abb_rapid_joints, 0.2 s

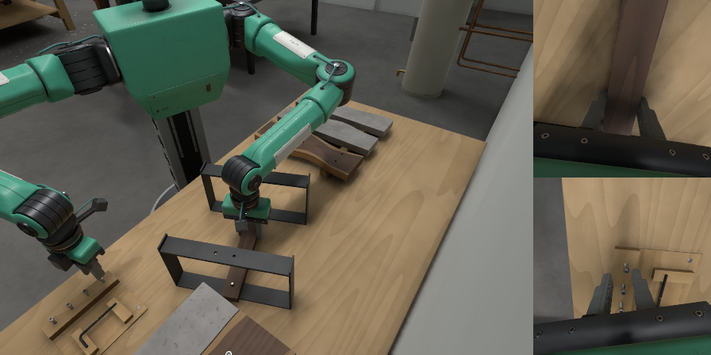R joints 107 71 -121 112 -90 74 -87, 506 -411 818, 0 0 -100, 81 59 0, 26. L joints 82 11 -96 85 -98 81 31, 580 -42 770, 0 0 -100, -70 -72 0, 39. Torso joints 535. Base. Camera 1068 -246 1471, -63 34 -69, 52 85 -5
T_ROB_R: MoveAbsJ [107.0,70.7,-120.7,111.8,-90.3,74.1,-86.7], vmax, fine, tool0;
T_ROB_R: g_MoveTo 26.2;
T_ROB_L: MoveAbsJ [82.0,11.3,-96.4,85.4,-97.7,81.0,30.9], vmax, fine, tool0;
T_ROB_L: g_MoveTo 39.3;
Set_torso [535.1];
Set_base [0.0,0.0,0.0];

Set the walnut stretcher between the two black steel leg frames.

T_ROB_L: MoveAbsJ [81.9,11.2,-96.4,85.2,-97.7,81.0,30.9], vmax, fine, tool0;
T_ROB_L: g_MoveTo 58.3;
Set_base [0.0,-0.1,0.0];
